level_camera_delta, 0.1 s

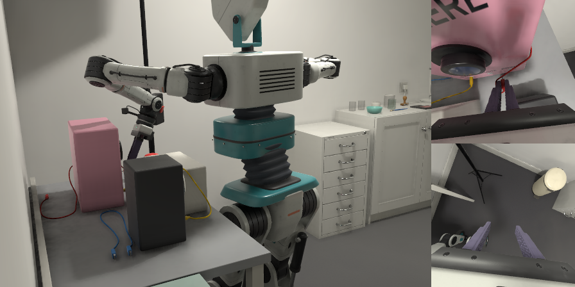R 186 330 1965, -10 99 10, 77 1 64, 70. L -341 435 1500, -36 89 -28, -38 14 92, 10. Base. Camera 520, -1 23 97, 100 3 0

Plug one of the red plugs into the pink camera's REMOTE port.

R500500500 L507514480500500500490 B500500500
